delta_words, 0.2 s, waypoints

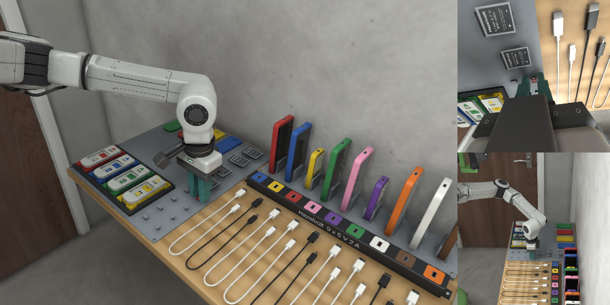R -55 521 574, 0 100 0, 75 0 -67, 19. Base. Camera 544, 1 58 82, 100 -2 0

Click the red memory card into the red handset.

R down 4 tipaway 0 close 11 B500500500
